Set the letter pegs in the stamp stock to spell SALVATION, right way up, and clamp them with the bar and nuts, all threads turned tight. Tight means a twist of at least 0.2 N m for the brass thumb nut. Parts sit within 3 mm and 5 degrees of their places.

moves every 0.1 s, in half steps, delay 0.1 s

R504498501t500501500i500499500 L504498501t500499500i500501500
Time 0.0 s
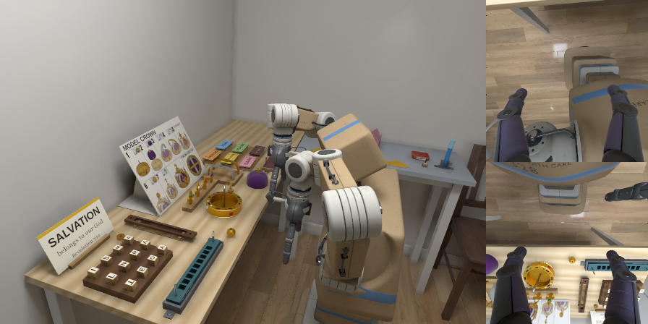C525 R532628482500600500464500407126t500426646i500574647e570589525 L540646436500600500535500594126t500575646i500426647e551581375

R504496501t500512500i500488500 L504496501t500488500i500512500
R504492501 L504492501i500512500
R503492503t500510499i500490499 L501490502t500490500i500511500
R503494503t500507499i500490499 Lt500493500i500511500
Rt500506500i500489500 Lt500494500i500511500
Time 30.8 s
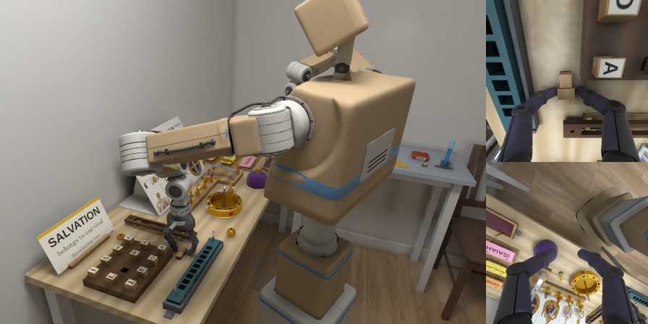C525 R552628570500600500516500401034t500474646i500525647e596534588 L457679463500600500404500529028t500522646i500478647e446577421

Lt500495500i500505500
Lt500497499i500503499
hold
hold
L502496499
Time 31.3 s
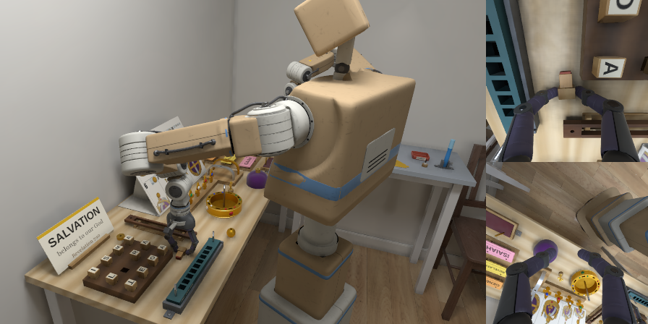C525 R552628570500600500516500401034t500474646i500525647e596534588 L457679463500600500404500529023t500520646i500480646e446577421

L502486499
L502474499
L500452498e492468498
L500436500
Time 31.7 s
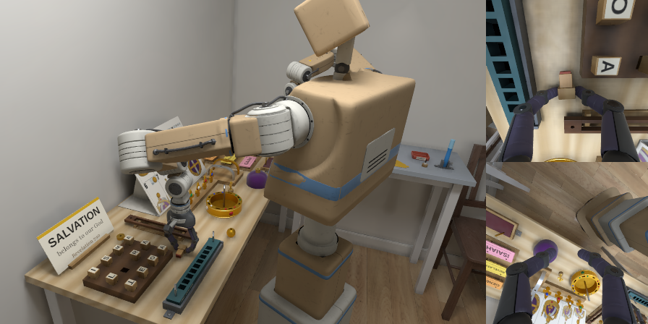C525 R552628570500600500516500401034t500474646i500525647e596534588 L457676463500600500404500529023t500520646i500480646e445576420

L500438500
L493454502
L472470514502502500500
L453488523504504499500
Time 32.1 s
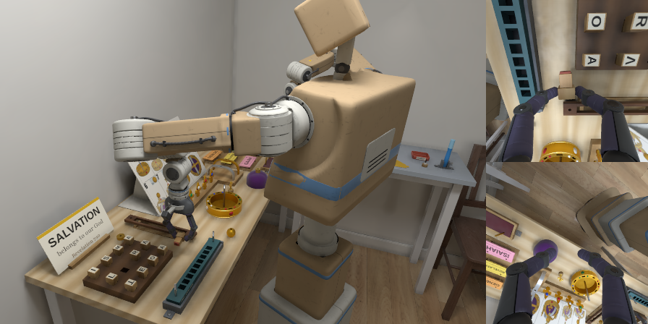C525 R552628570500600500516500401034t500474646i500525647e596534588 L456665463500600500404500529023t500520646i500480646e444568419

L437496532512504495500
L432498533522504493500
L448498520531502491500
L469498507535502490500
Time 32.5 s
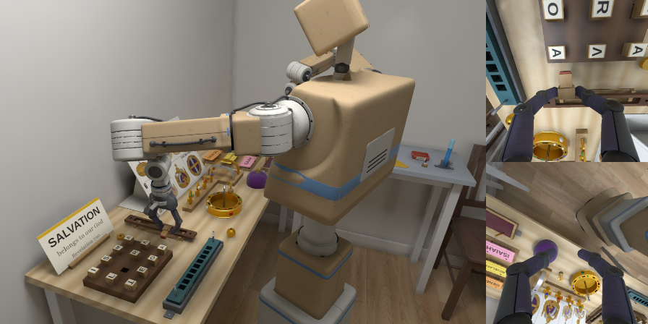C525 R552628570500600500516500401034t500474646i500525647e596534588 L443664471505599511405501532023t500520646i500480646e444567417

L488498499537502491500
L499498498535500490500
L501500496533498490500
L501500496529500491500
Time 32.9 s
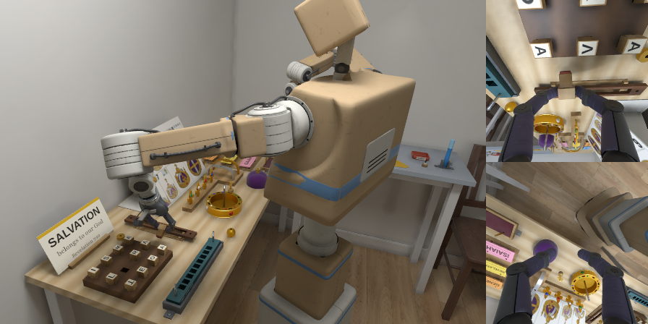C525 R552628570500600500516500401034t500474646i500525647e596534588 L440664472513593535406500533023t500520646i500480646e445570403

L501510496520500495500
L502522499511500497500
L504536499
L504542499
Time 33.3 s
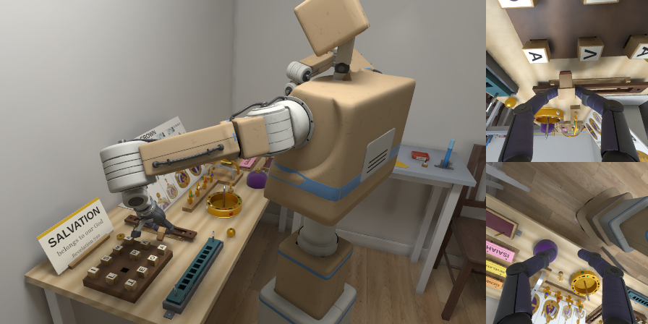C525 R552628570500600500516500401034t500474646i500525647e596534588 L440668471517587547406500533023t500520646i500480646e447573397

L502534499
L502520500
hold
hold
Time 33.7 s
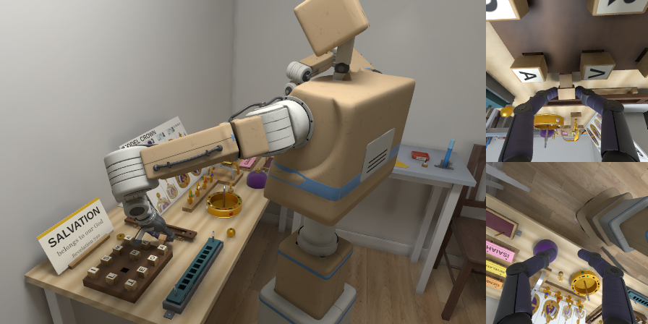C525 R552628570500600500516500401034t500474646i500525647e596534588 L440674472517587547406501533023t500520646i500480646e447577399

hold
hold
L500496492
L498496485
L499494487495500503500e494488507
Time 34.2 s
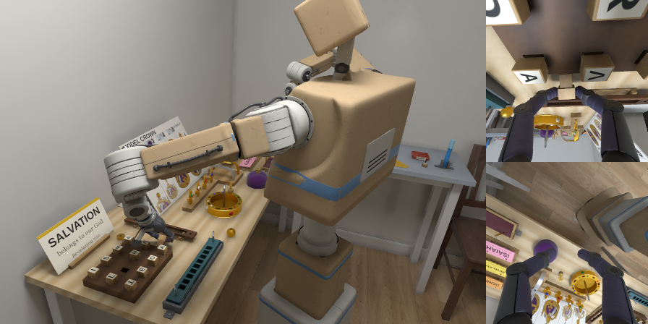C525 R552628570500600500516500401034t500474646i500525647e596534588 L439674471517587547406500533023t500520646i500480646e447577399

L501492494486500505500e491484518
L500488498482500506500
L502488499482500506500
L503488497482500506500
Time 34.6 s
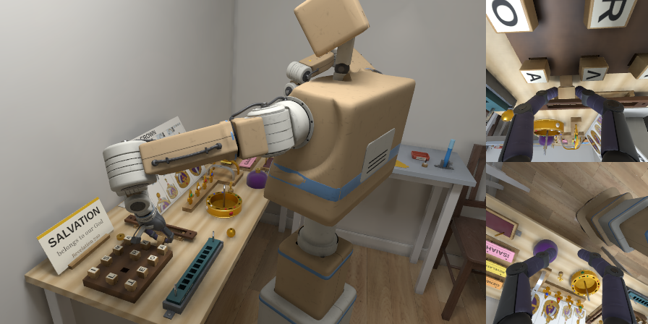C525 R552628570500600500516500401034t500474646i500525647e596534588 L439673469514591539406500533023t500520646i500480646e446575400

L503490497482500506500
L501490496482500506500
L501492496484500504500
L499492494484500506500
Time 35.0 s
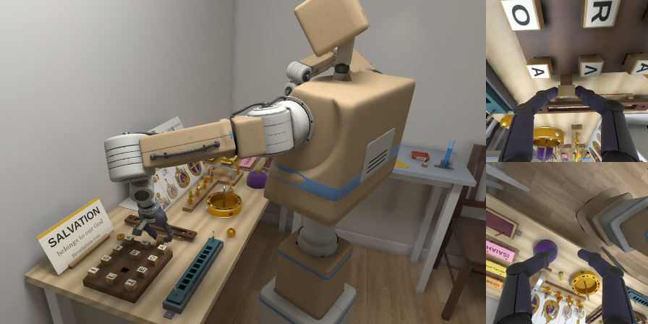C525 R552628570500600500516500401034t500474646i500525647e596534588 L439672468510596527405500533023t500520646i500480646e445572405

L499492494482500506500
L499492494482500506500
L501494494482500506500
L502494492482500506500
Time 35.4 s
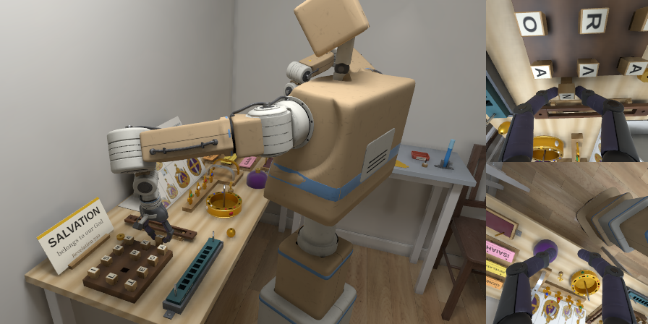C525 R552628570500600500516500401034t500474646i500525647e596534588 L438671467505599515405500533023t500520646i500480646e444571411

L500494492482500506500
L500494492482500506500
L499496494484500504500
L499496496491500504500
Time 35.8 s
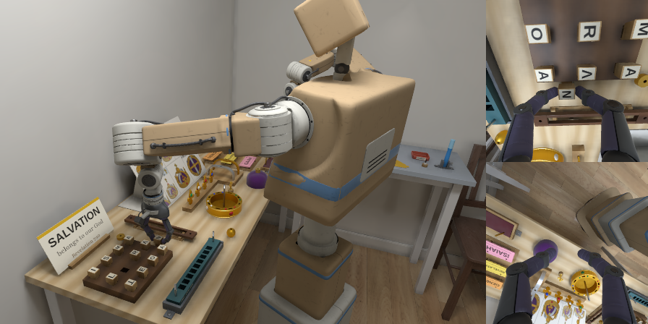C525 R552628570500600500516500401034t500474646i500525647e596534588 L438670465501600503405500533023t500520646i500480646e444570418

L501498496
L503498497
hold
hold
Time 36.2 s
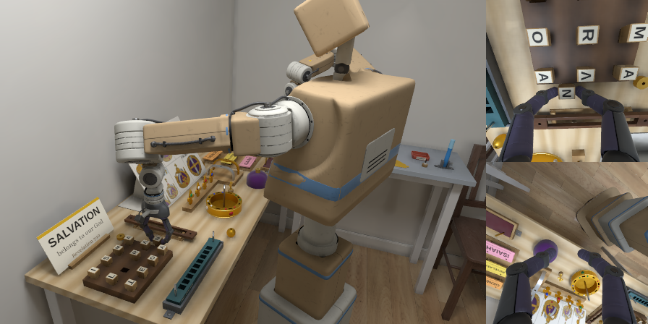C525 R552628570500600500516500401034t500474646i500525647e596534588 L437670464500600500405500533023t500520646i500480646e444570420

hold
L502496499t500492497i500513495
Lt500482493i500527488
Lt500473487i500539478
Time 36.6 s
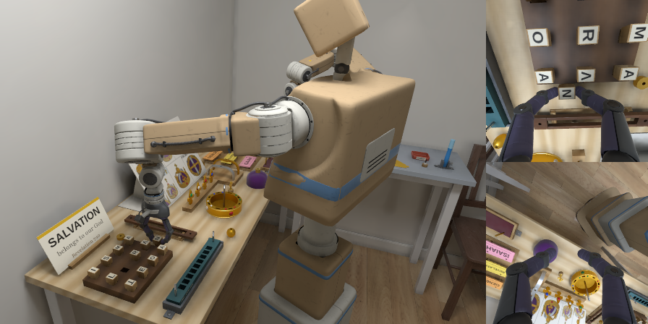C525 R552628570500600500516500401034t500474646i500525647e596534588 L437670464500600500405500533021t500519646i500481646e444570420

Lt500472486i500539477
L505496505i500539477
L507494512
L507486514t500472486
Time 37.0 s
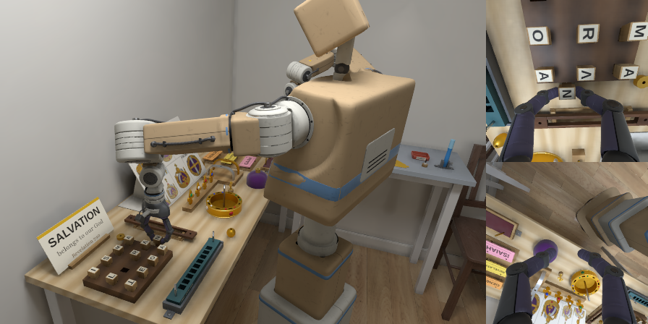C525 R552628570500600500516500401034t500474646i500525647e596534588 L438670466500600500405500533019t500518645i500482645e444570421

L505472512
L504450507
L503436503
L502446499
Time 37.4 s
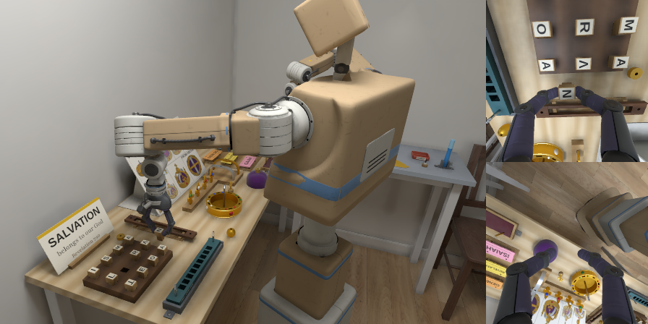C525 R552628570500600500516500401034t500474646i500525647e596534588 L438663468500600500405500533019t500518645i500482645e444567421

L502466499
L502482499
hold
hold
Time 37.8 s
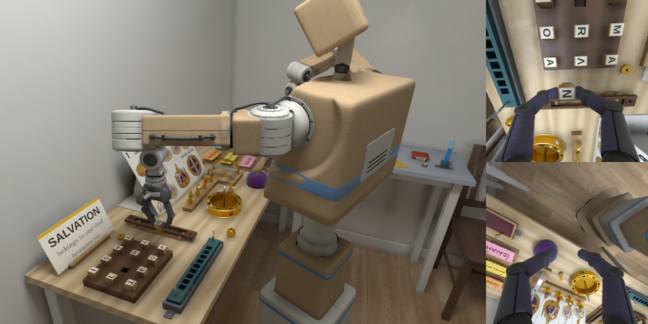C525 R552628570500600500516500401034t500474646i500525647e596534588 L439657467500600500405500533019t500518645i500482645e443563420

hold
L517498498498500500500
L536498495496500501500
L568496492493500502500
L593496490491500504500e503492532
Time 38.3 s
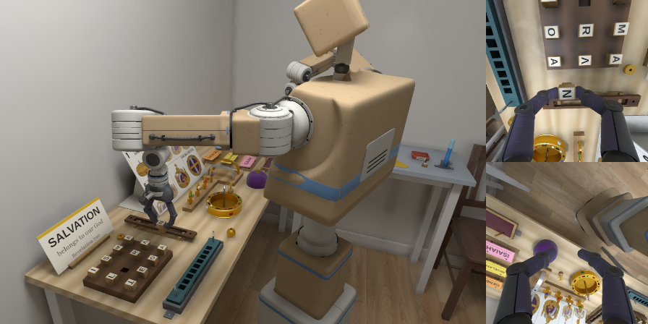C525 R552628570500600500516500401034t500474646i500525647e596534588 L442657467500600499405500533019t500518645i500482645e443563420

L608498487489500503500e506486553
L612498487487500503500e511482573
L609500486487500503500e518480587
L598502487489500503500e524486588
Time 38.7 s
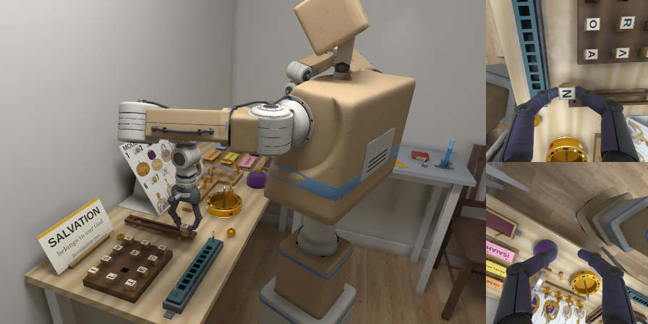C525 R552628570500600500516500401034t500474646i500525647e596534588 L466657464496599490406499533019t500518645i500482645e446559435

L573508489492500500500
L543512492494500499500
L522512495
L507510498
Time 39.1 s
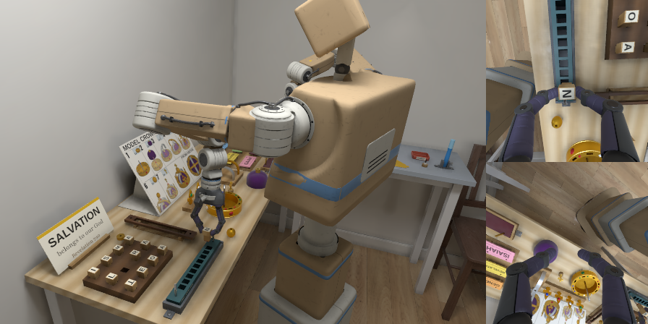C525 R552628570500600500516500401034t500474646i500525647e596534588 L478659462495599485406500533019t500518645i500482645e449561444

hold
hold
hold
L500514498
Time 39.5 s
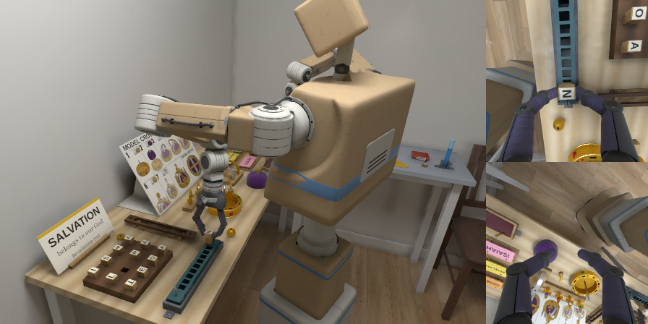C525 R552628570500600500516500401034t500474646i500525647e596534588 L479660462495599485406500533019t500518645i500482645e449562444

L500528498500498500500
L501532496
L501526496
L500514498
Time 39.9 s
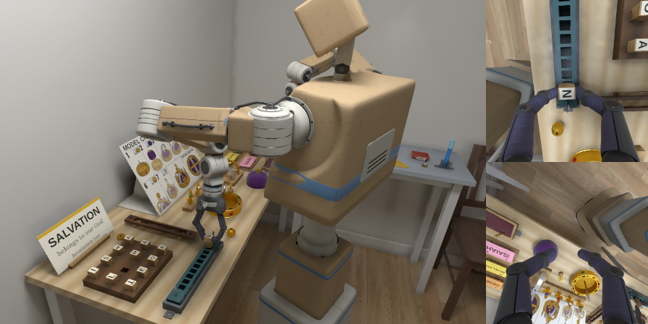C525 R552628570500600500516500401034t500474646i500525647e596534588 L479665462495599484405501532019t500518645i500482645e450566445

L500504498
hold
hold
L500508498
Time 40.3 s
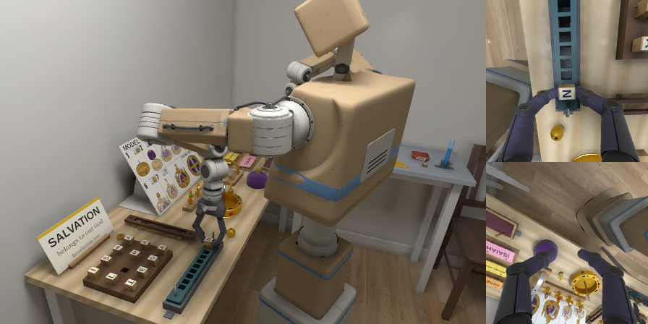C525 R552628570500600500516500401034t500474646i500525647e596534588 L479668462495599485405501532019t500518645i500482645e450567445

L500518498t500478490i500531485
L503518497t500492497i500511496
L503512497t500501500i500499500
L500502498t500503500i500497500
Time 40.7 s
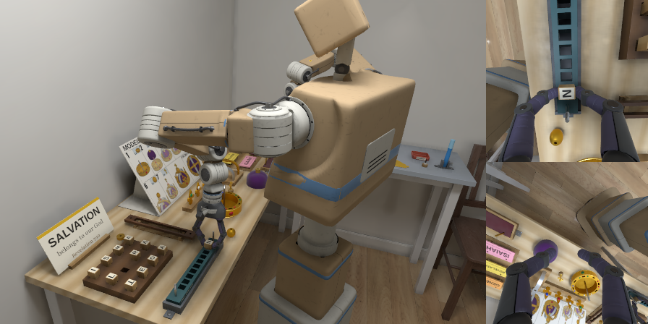C525 R552628570500600500516500401034t500474646i500525647e596534588 L479671462495599485405501532020t500518645i500482646e450570445

L500490498t500504500i500496500
L502470499i500497500
L499452498502500500500t500502500
L482458487506500499500t500502500i500498500
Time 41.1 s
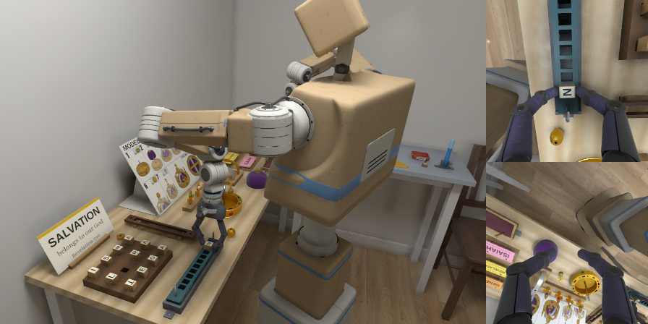C525 R552628570500600500516500401034t500474646i500525647e596534588 L479669462495599485405501532028t500523646i500478646e450569444

L460474478511500497500i500498501
L429488462518500494500e468476379
L403496449522502493500t500501501e475478343
L391498442516502496500
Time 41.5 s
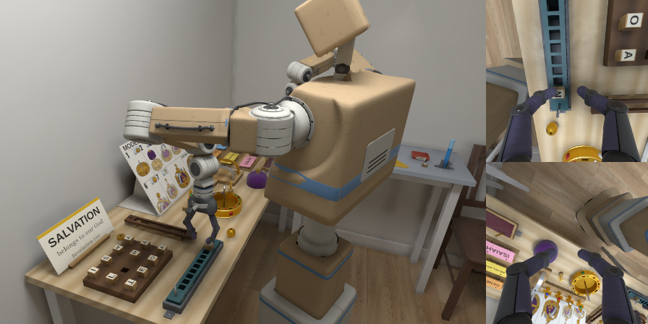C525 R552628570500600500516500401034t500474646i500525647e596534588 L470663458498600493405500532032t500524646i500476646e444562429

L390498444507500498500t500501500
L397498450e509506422
L412502458e508510450
L442504469e503502478
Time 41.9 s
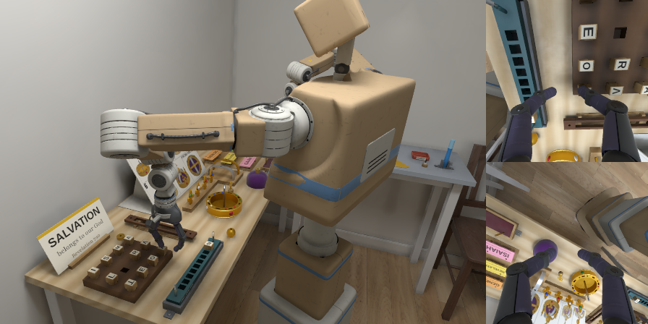C525 R552628570500600500516500401034t500474646i500525647e596534588 L447663447501600500405501532034t500526646i500475647e444561404

L469506482
hold
L500498498
hold
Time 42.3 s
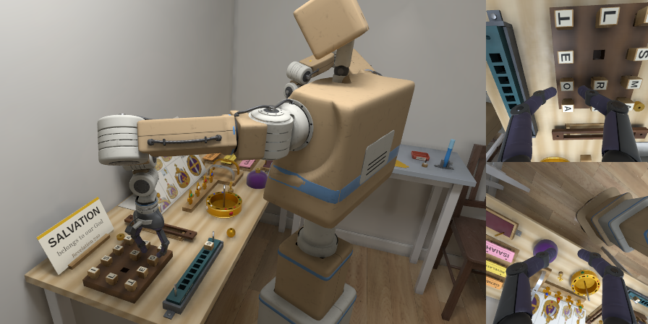C525 R552628570500600500516500401034t500474646i500525647e596535588 L438664443501600500405501532034t500526646i500475647e444561400

hold
L502498500
hold
L502500500
L504510499
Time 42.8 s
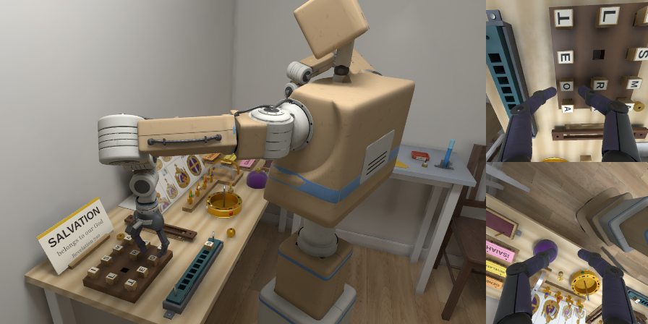C525 R552628570500600500516500401034t500474646i500525647e596535588 L438665443500600500405500532034t500526646i500475647e444561401

L504522499t500496500i500505500
L502528500
L502526500t500496500i500505500e501526504
L502514500t500496500i500505500
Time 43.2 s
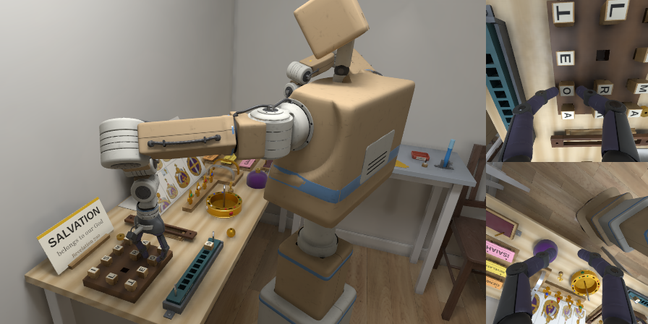C525 R552628570500600500516500401034t500474646i500525647e596535588 L438670443500600500405500533027t500522646i500479647e444564402

Lt500496500
L502492500t500496499i500507498
L504484499t500485494i500524490
L502458499t500476488i500536479
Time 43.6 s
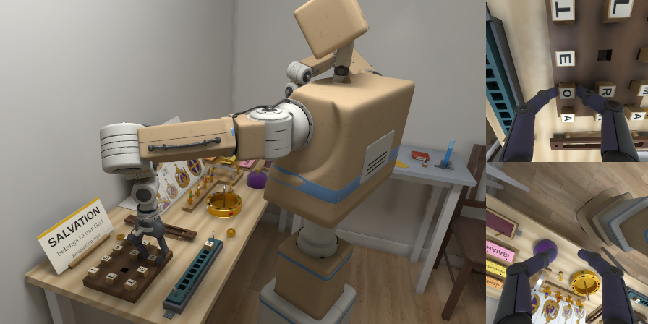C525 R552628570500600500516500401034t500474646i500525647e596535588 L439671443500600500405500532022t500520646i500481647e444566402

L504434501t500476488i500536480
L519434505t500476489
L540448512t500475488i500536480
L570470524
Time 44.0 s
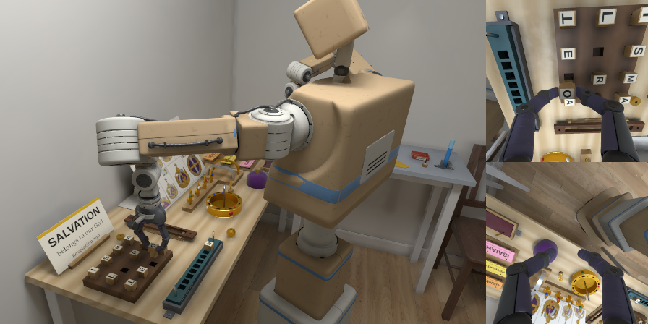C525 R552628570500600500516500401034t500474646i500525647e596535588 L441659444500600500405500532019t500519645i500483646e445561399

L596488536
L614496540
L619498542e491508588
L610502537e495502598
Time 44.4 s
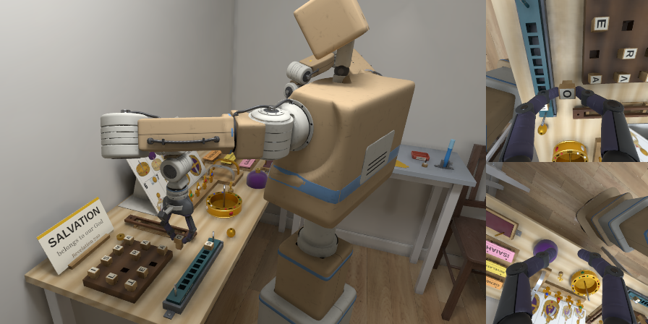C525 R552628570500600500516500401034t500474646i500525647e596535588 L464657452500600500406500533019t500519645i500483646e443561411

L587506530e499506586
L555510518
L525512506
L508508500
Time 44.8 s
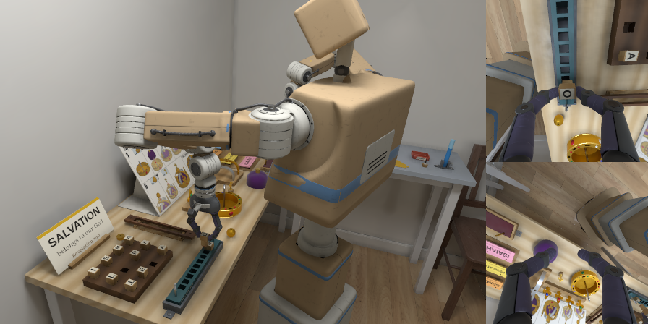C525 R552628570500600500516500401034t500474646i500525647e596535588 L477659456500600500405500533019t500519645i500483646e444563424

L502504499
hold
hold
hold
L503514497
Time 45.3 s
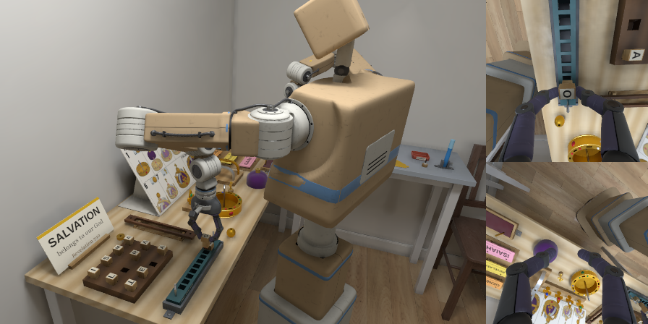C525 R552628570500600500516500401034t500474646i500525647e596535588 L477660456500600500405500533019t500519645i500483646e444564425

L503528497
L503532497
L500526498
L500514498
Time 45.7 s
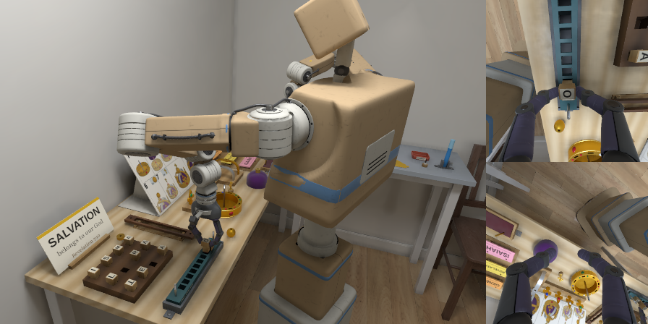C525 R552628570500600500516500401034t500474646i500525647e596535588 L477665456500600500405500532019t500519645i500483646e444568425

hold
hold
hold
L502508499
